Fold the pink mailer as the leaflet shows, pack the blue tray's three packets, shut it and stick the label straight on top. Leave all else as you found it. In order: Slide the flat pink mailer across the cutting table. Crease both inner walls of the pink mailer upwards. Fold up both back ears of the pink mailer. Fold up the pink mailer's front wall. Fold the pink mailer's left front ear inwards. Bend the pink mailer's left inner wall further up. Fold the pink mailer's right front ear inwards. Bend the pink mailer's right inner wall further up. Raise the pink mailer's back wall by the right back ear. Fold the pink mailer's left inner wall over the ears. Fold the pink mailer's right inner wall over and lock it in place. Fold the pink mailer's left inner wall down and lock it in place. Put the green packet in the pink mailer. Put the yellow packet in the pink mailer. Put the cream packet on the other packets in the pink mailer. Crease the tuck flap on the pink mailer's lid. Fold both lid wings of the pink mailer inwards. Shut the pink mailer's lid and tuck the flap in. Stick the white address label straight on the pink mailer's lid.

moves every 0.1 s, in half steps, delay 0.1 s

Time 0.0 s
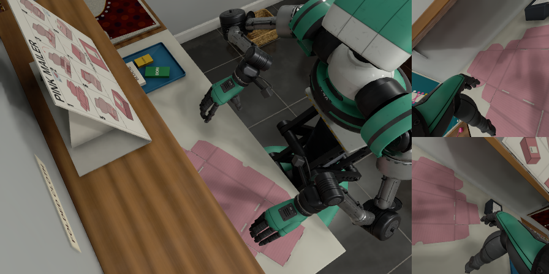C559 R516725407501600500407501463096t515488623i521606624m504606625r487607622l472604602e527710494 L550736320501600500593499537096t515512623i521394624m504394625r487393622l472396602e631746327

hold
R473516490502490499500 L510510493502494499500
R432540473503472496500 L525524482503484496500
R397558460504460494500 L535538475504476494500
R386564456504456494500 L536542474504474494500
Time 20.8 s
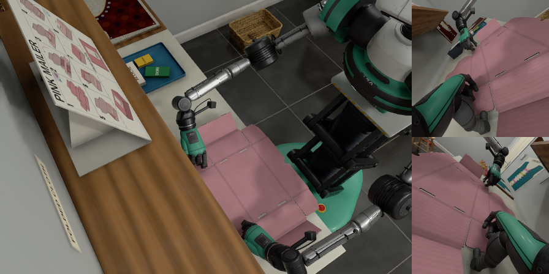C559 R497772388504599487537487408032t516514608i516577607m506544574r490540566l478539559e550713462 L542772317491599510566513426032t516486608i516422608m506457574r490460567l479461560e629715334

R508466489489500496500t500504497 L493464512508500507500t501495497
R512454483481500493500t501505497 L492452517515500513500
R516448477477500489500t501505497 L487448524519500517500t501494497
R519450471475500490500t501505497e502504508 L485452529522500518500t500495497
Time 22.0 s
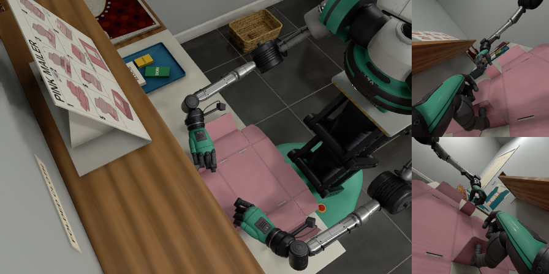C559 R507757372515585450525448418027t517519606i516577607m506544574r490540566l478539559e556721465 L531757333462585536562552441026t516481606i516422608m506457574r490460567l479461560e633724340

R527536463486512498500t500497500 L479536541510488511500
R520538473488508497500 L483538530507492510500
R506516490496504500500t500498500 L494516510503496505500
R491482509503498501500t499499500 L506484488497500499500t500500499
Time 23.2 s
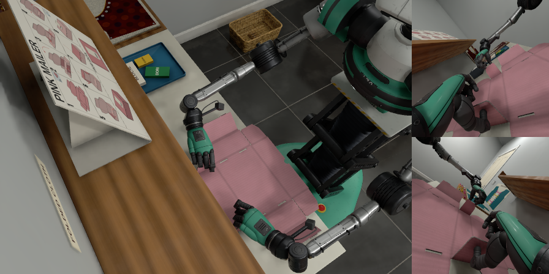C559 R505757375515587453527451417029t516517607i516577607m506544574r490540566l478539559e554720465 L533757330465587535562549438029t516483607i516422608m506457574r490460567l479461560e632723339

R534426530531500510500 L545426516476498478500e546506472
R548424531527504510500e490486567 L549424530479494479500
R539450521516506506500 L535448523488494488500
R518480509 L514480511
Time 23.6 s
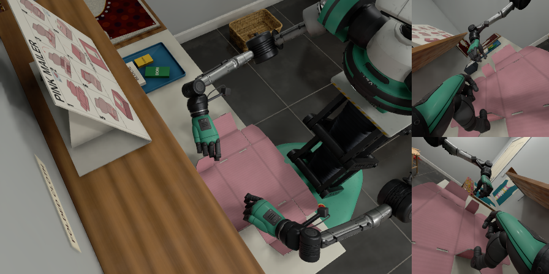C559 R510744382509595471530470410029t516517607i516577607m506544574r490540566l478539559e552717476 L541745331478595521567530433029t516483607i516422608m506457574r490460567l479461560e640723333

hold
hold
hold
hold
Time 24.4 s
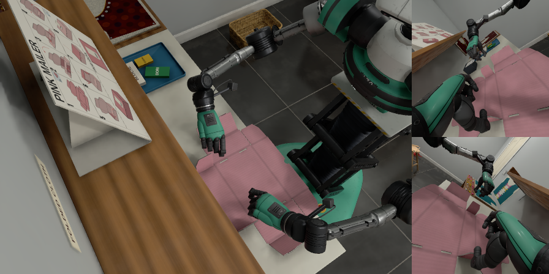C559 R512742383508596473529472408029t516517607i516577607m506544574r490540566l478539559e552716479 L543742332480596519569528433029t516483607i516422608m506457574r490460567l479461560e642723333

hold
hold
Lt500501501i500499502m500500501
Lt501505508i500494510m500499512r500501504
Lt502514515i502483516m499489532r499500522l501503513
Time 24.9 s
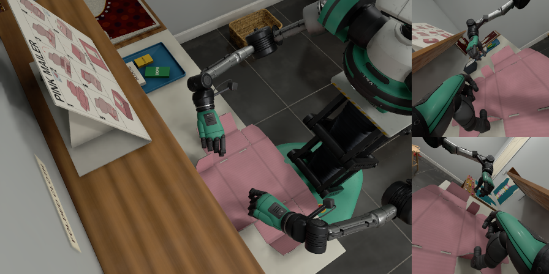C559 R512741383508596473529472408029t516517607i516577607m506544574r490540566l478539559e552716479 L543742332480596519569528433030t516484608i516421610m506457575r490460567l479461560e642723333

Lt499522515i503478513m498460546r496473550l499491537
Lt498521508i505484506m498441536r497444549l494458546
Lt500513501i502494501m499450516r499443528l492438528
Lt499506498i502496499m500477501r501464505l495450505
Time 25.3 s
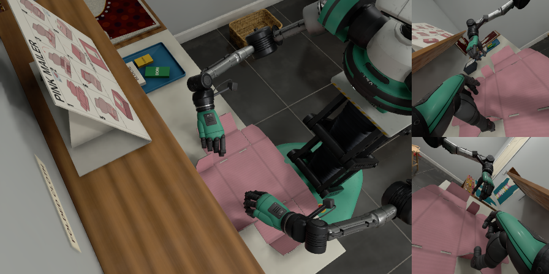C559 R512741383508596473529472408029t516517607i516577607m506544574r490540566l478539559e552716479 L543742332480596519569528433090t516508624i520397625m504409626r487422622l475437607e642723333

Lt499503499i501497499m500492499r501484498l499474493
Lr500490498l500490495
hold
hold
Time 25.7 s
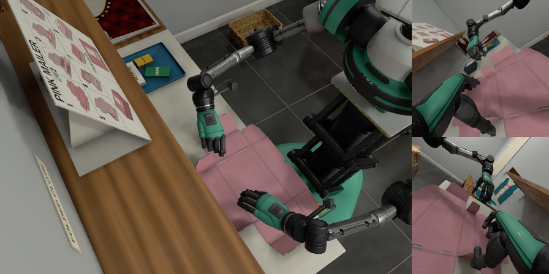C559 R512741383508596473529472408029t516517607i516577607m506544574r490540566l478539559e552716479 L543742332480596519569528433096t515512623i521394624m504394625r488395622l472398603e642723333

Rt501499501i500501502m500500501
Rt502495508i500507510m499501511r500499505l501499501
Rt502486515i501517516m498511532r499501524l502497513
Rt498478514i503522513m498541546r497527549l499509538
Rt498478507i505516506m499554537r498554548l493541546
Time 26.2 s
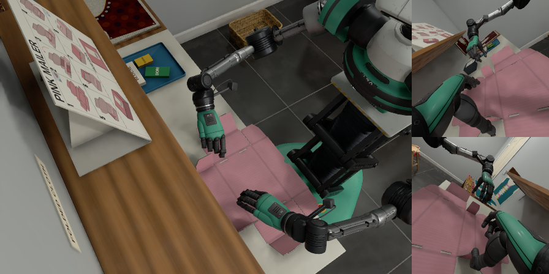C559 R512741383508596473529472408040t518510616i516587619m505545589r490538575l480537563e552716479 L543742332480596519569528433096t515512623i521394624m504394625r488393621l472396602e642723333

Rt499487502m500543516r498562527l492565527
Rt500495500i502503500m500523501r500535506l492552504
Rt499498499i501503499m500512499r500516498l500523495
Rr500508499l501507497
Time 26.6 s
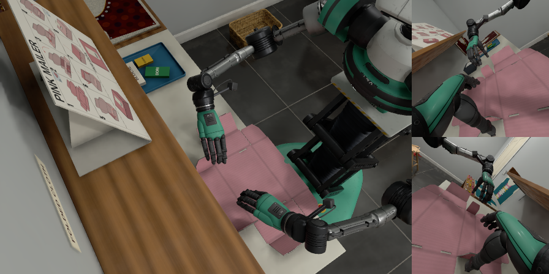C559 R512741383508596473529472408096t516489623i521604625m504599625r487599623l471595606e552716479 L543742332480596519569528433096t515512623i521394624m504394625r488393621l472396602e642723333

Ri500501500r500506499l501504498
Rt500499500l500504498
hold
hold
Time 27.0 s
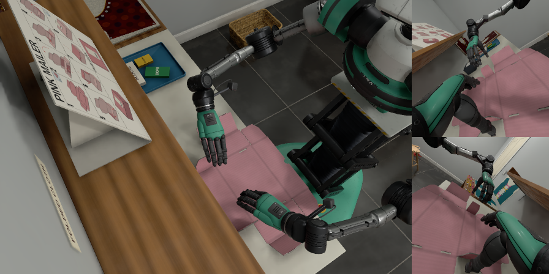C559 R512741383508596473529472408096t515488623i521606624m504606625r487607622l472604603e552716479 L543742332480596519569528433096t515512623i521394624m504394625r488393621l472396602e642723333

hold
hold
R524502491511494504500t500510501i500496501m500494500r500495500l500497502 L544496519504494503500t500491501i500505501m500505500r500506500l500504502
R549504481521488508500t500515501i500490501m500489500r500489500l500492504 L589492538508486507500t500485501i500510501m500511500r500512500l500508504
R566502476525484510500t500509501i500487501m500488500r500488500l500491505 L618490548510482511500t500485501i500513501m500512500r500513500l500507504
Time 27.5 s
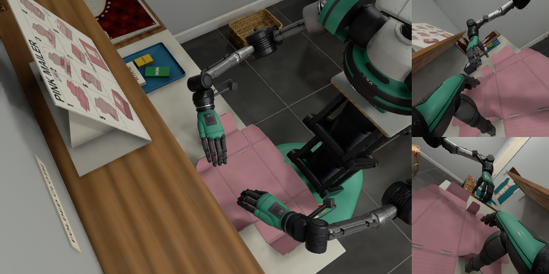C559 R513742383508597476530474408096t515490623i521604625m504605625r487605622l472604602e551716479 L545741333479596520569529434096t515510624i521396625m504395625r488395621l472397603e644725333

R565502478523486511500t500506500i500495500m500495500r500495500l500492504 L619488550510482513500t500488500i500512500m500512500r500513500l500505503
R554518479519488508500i500496500m500495500r500495500l500498501 L617490551510482513500t500487500i500511500m500512500r500513500l501507503
R543532480516492506500t500503500i500501500m499500500l501498501 L613494553512482512500t500487500i500511500m500512500r500513500l501510503e639526565
R539542479512492503500t500503500i500499500m500499500 L607506558513486514500t500494500i500512500m500512500r500511500l500510502e632520588
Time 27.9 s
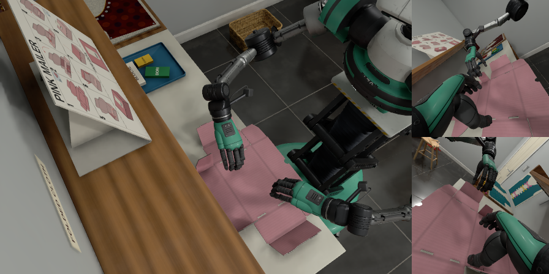C559 R526743379502600492541492409077t515502624i521593626m504594625r488594622l472594607e550715474 L568739343468592522574539445065t515491624i521412625m504411625r488413621l472406607e673735339

R537542480511494504500t500501500 L597520565516490519500t500497500i500504500m500505500r500505500l500511500e625514611
R529550482i500497500m500498500 L576546572518496525500t500498500i500504500m500505500r500503500l500504500e603508624
R517556485503498501500t500499500i500498500 L552568577520502528500t501500500i501500500m500499500l500504500e575502626
R512562488 L534584581521508530500t501500500i500502500m500502500l500502500e545498618
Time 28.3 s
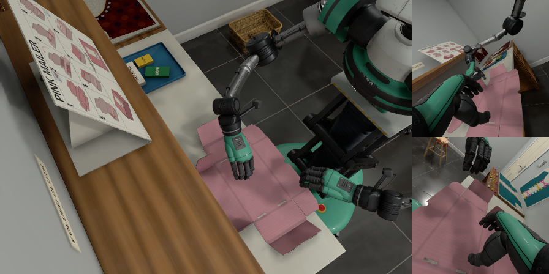C559 R533752375500600500544500410074t515504624i521592626m504593625r488592622l473593608e552717471 L587742356454584528572554456048t515484624i521422626m504422625r488422621l473419609e698738360

R509556487 L525582577521508530500t500499500m500501500
R507538492 L517554550514506520500
L508520521i500501500
hold
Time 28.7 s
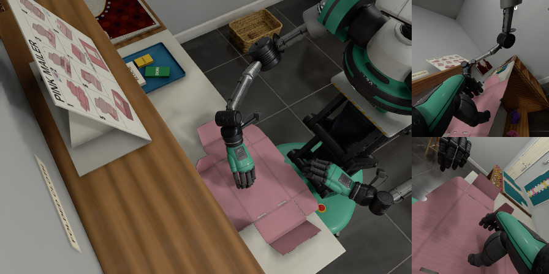C559 R535763373500600500545500411073t515503624i521591626m504591625r488592622l473593608e555720469 L592757371440569540558572461045t515483624i521423626m504423625r488423621l473421609e704737380

hold
R500500500
L500500500
hold
R500500500 L499502498
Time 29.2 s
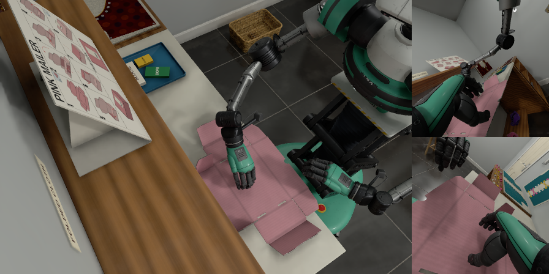C559 R535763373500600500545500411073t515503624i521591626m504591625r488592622l473593608e555720469 L592757371441569541557572461044t515483624i521424626m504423625r488423621l473421609e704737380

L499504498
hold
R500500500
hold
L500498500
R500510500 L498514501500498500500
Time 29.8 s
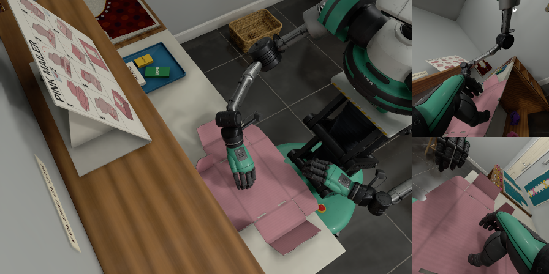C559 R535764373500600500545500411073t515503624i521591626m504591625r488592622l473593608e555720469 L592757371441569541557572461044t515483624i521424626m504423625r488423621l473421609e704737380

R500530500 L493544503500496500500
R500540500500502500500 L485562501500494500500e493504494
R500534500 L473560495500494500500e487508482
R500522500 L465540488500494500500e478512477
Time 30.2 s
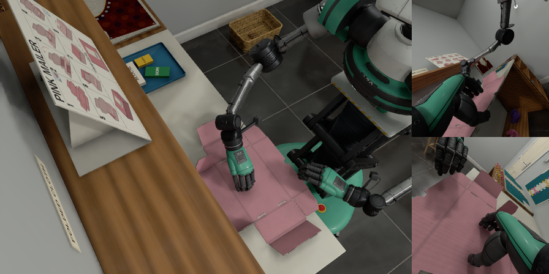C559 R535768372500600499544499410073t516502624i521591626m504591625r488592622l473593608e556721468 L590766371439569539558572462044t515483624i521424626m504423625r488423621l473421609e703738381

L459514484499496498500e472514482
L463482487497492493500
Rm500501501 L474454492492486484500
Rt499502501 L479438497488480479500
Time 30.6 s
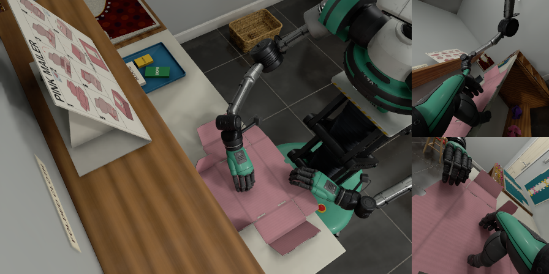C559 R535768372500600499544499410074t516501624i521590625m504590625r488592622l473593608e556722468 L583768369440572535562570464047t517486625i521424626m504423625r488423621l473421609e698740377

L473434495486478476500t497496500
Rt499503501i501501500 L462440489488476475500t497494500e479508483
R501522506502498499500 L451448481489474472500t497492499e452520492
L443460474491474471500t497491499e427528495
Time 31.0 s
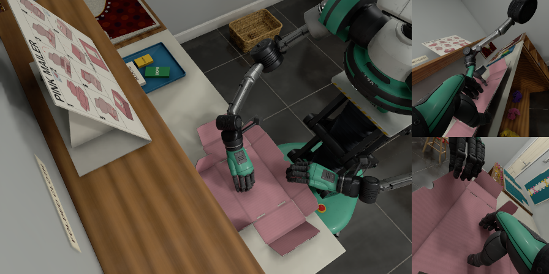C559 R535768372499600499544500410073t515502625i521590626m504590625r488592622l473593608e556722468 L578757367449584520578555470050t516488625i521424626m504423625r488423621l473421609e699739373

Rm501502501 L437472470491474471500t498490499e412528486
Rt499501500m501500501 L434486467493474470500t498490499e409520468
Rm501500500 L433500465494474469500t498489499e407512458
R502522504i500499500 L433516465495476471500e414502450
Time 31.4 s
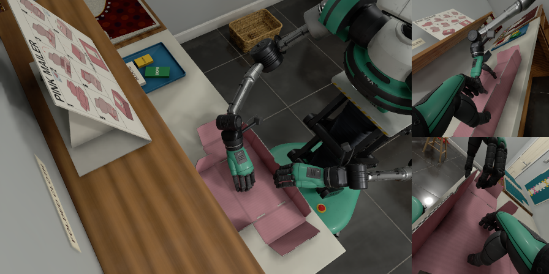C559 R535768372499600499544500410074t515503625i521591625m503591625r488592622l473593608e556721468 L567752361465593507592536482047t515486625i521424626m504423625r488423621l473421609e683744370

L435530466495480476500t498490499e422498462
Rt500501500 L448530474497486484500t499490499e441498479
R500522504 L471520485500494491500
L501504502500502500500
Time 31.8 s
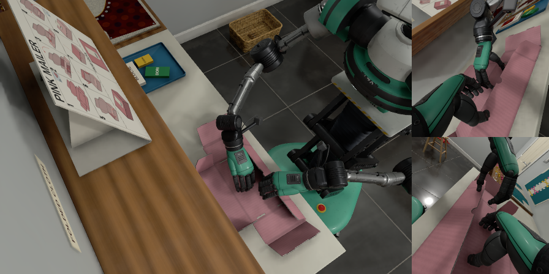C559 R535768372499600499544500410074t515502624i521591625m504590625r488592622l473593608e556721468 L557757355478598501597522494043t514481624i521424626m504423625r488423621l473421609e668744362

L527490514501510511500t499493499
L544484523501516517500
L553486528503518521500t500497499
L556494529505518520500t501500500
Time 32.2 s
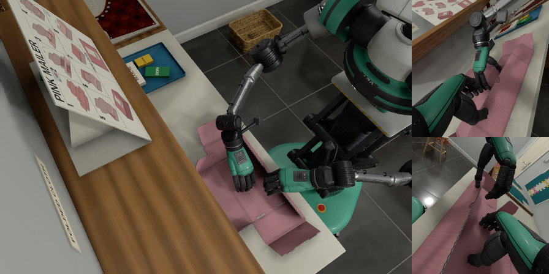C559 R535768372499600499544500410074t516502624i521591625m504590625r488592622l473593608e556722468 L562754358471596503595529488037t514476624i521424626m504423625r488423621l473421609e673744362

L561504526503518516500t501502500
L567516510506510508500t501503500
L571526486513500498500t500504501e582474510
L556526478514494496500t500505501
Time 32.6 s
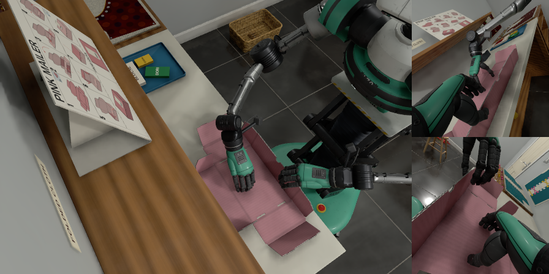C559 R535768372499600499544500410074t516502624i521591625m504590625r488592622l473593608e556722468 L575755362463592509590538481039t515478624i521424626m504423625r488423621l473421609e691741363

L528516485
hold
L496502497501500497500
L497500499
